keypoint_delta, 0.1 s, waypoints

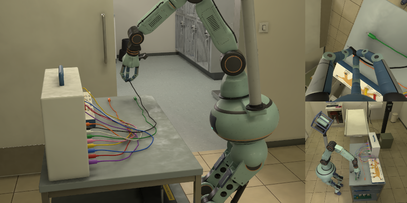R -138 502 1992, -21 93 31, 12 33 -94, 10, tips 0 -19 147, 10 4 147, -8 5 146. Base. Camera 621, 0 30 95, 100 1 0

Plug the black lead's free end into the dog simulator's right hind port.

R474484502504515459499502476i492499497m508499496 B500500500
